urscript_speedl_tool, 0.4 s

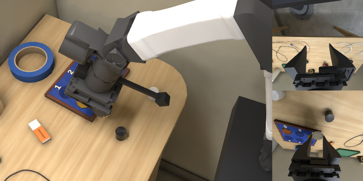R -37 730 430, -33 94 11, -30 1 -95, 37. L -112 596 -170, 1 100 2, -34 2 -94, 75. Camera 790, 4 84 55, 100 -5 0

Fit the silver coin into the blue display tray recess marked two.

speedl(in_tool([-0.172, -0.124, 0.067, 0.13, -0.33, 0.31]), a=5) # right
rq_move(134) # right
speedl(in_tool([0.000, 0.000, 0.000, 0.00, 0.00, 0.00]), a=5) # left
rq_move(0) # left
